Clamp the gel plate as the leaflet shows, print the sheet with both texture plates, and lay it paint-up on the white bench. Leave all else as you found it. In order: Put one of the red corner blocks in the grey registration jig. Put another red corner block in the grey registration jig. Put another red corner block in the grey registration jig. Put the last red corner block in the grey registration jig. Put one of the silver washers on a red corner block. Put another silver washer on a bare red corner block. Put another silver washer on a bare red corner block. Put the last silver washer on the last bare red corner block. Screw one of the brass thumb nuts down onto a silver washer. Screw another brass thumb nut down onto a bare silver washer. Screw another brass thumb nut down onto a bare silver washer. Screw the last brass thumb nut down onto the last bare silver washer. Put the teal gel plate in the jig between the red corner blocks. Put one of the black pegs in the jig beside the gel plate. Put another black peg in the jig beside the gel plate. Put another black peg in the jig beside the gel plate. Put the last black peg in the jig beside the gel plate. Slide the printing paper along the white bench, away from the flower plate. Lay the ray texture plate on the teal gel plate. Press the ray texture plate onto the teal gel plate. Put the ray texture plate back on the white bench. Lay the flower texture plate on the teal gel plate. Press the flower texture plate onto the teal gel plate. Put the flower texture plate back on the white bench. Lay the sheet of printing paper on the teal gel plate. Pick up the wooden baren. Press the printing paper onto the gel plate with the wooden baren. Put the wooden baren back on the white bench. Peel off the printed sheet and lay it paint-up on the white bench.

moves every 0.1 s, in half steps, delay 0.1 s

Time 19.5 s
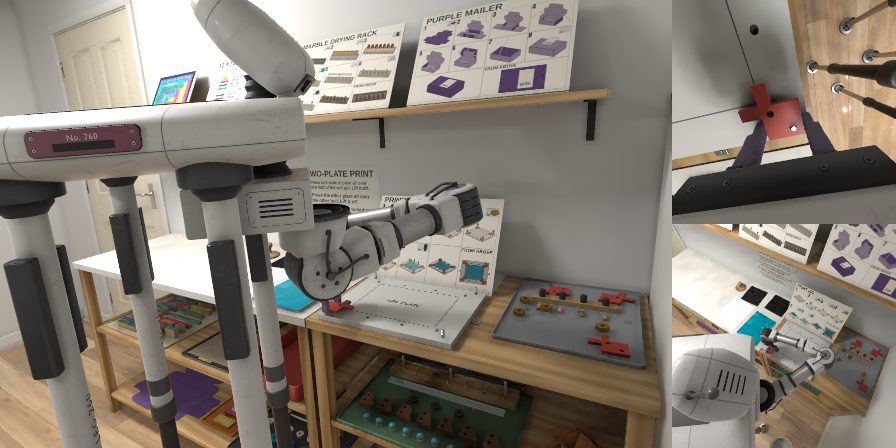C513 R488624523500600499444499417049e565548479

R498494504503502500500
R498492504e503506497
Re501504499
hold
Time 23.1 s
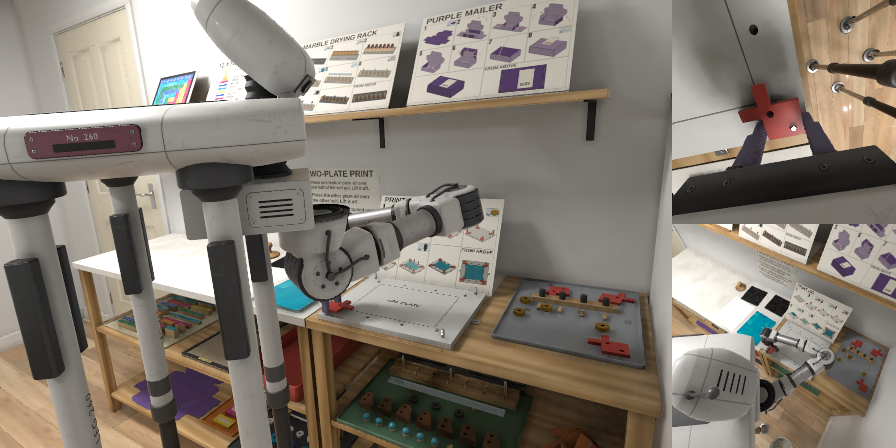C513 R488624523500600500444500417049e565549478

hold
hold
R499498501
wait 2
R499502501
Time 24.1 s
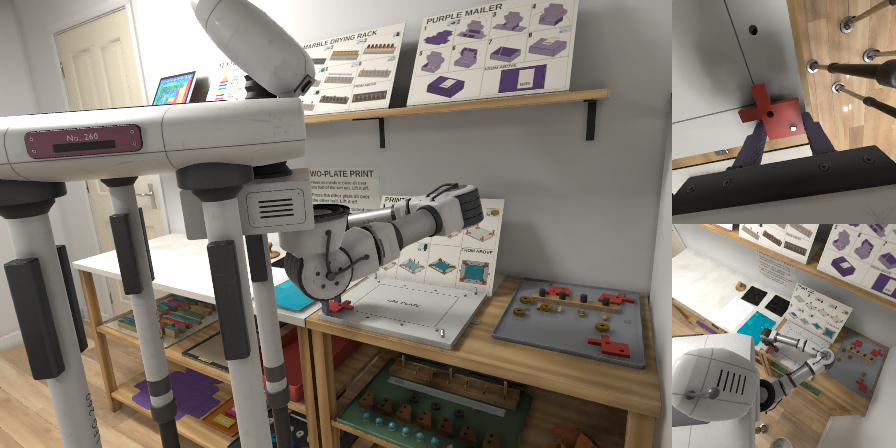C513 R488624523500600500444500417049e565549478

hold
R499504501
R499496501
hold
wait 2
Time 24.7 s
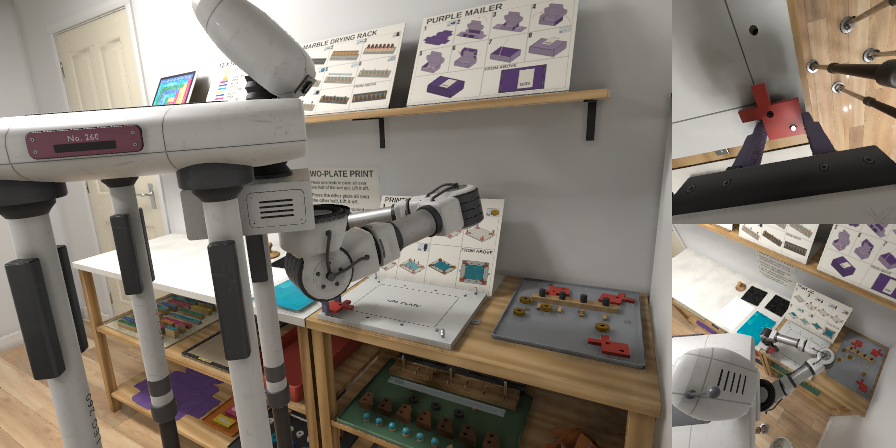C513 R488623523500600500444500417049e565548478

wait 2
R499502501
R499506501
R497510503
R499512501
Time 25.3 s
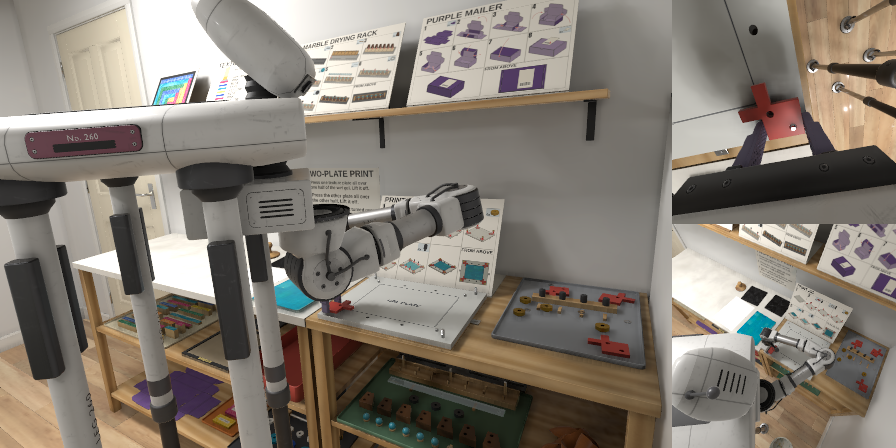C513 R488624523500600500444500417049e565549478

hold
hold
R499504501
R500496500
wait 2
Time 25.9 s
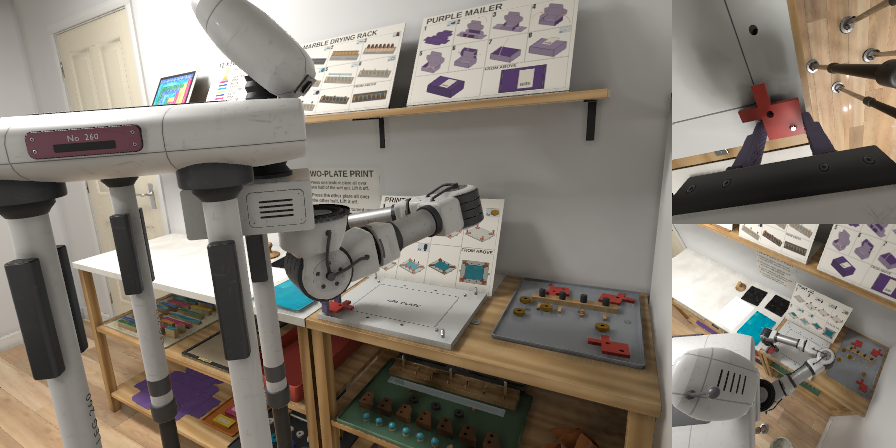C513 R488623523500600500444500417049e565548478

hold
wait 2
R500502500
R500508500
R500512500
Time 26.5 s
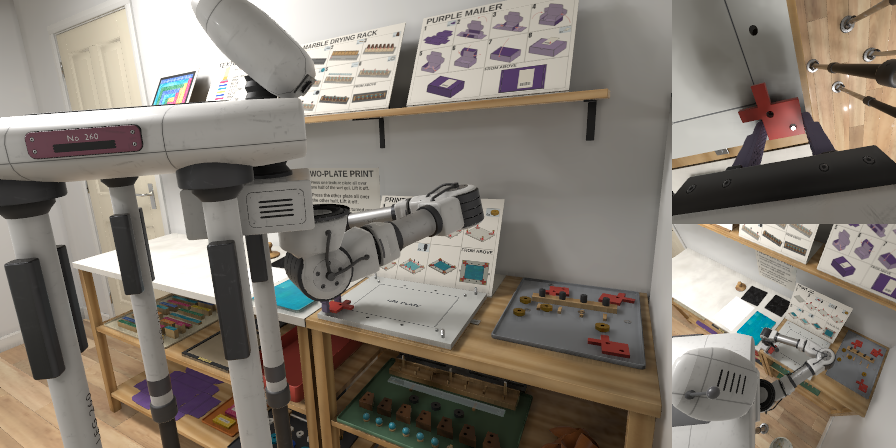C513 R488624523500600500444500417049e565549478

R500514500
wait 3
R500512500
R501510499
hold
R501508499
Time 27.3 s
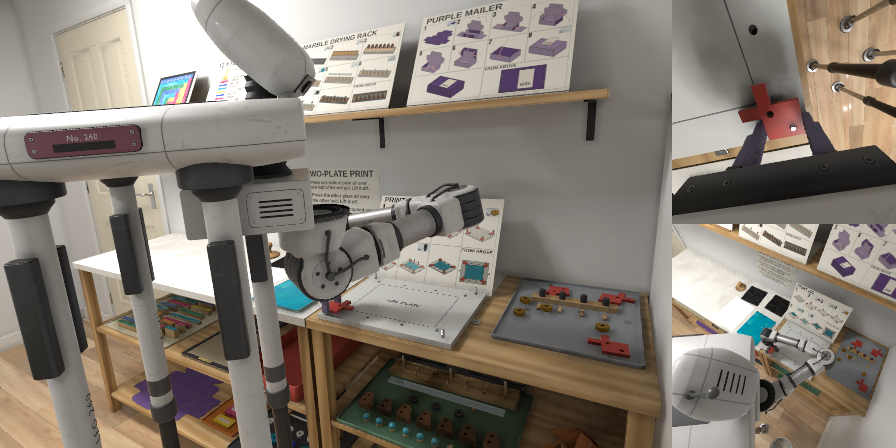C513 R488624523499600500444500417049e565549478

R503508497
hold
hold
R501508499
R500508500
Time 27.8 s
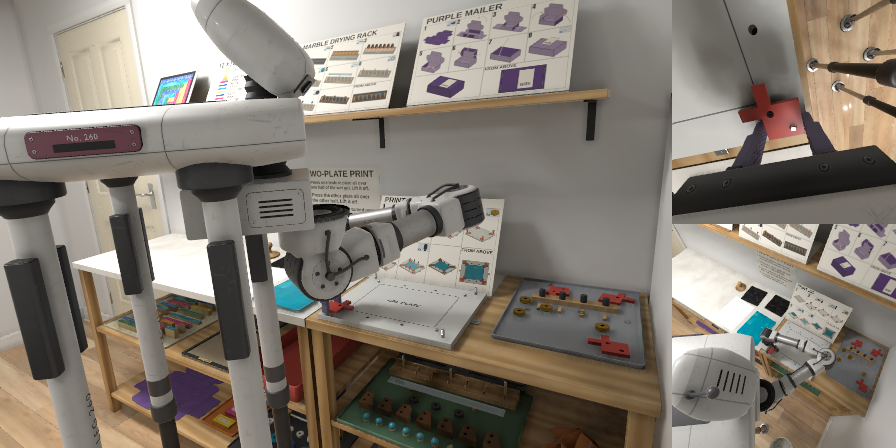C513 R488624523499600500444500417049e565549478

R497504503
R494498503
R494498503
hold
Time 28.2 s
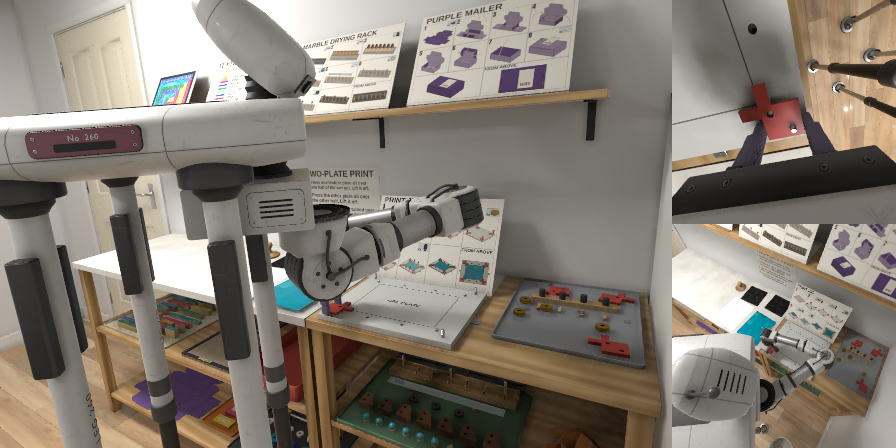C513 R488625523500600500444500417049e565549479

R493498504
hold
hold
R497502503
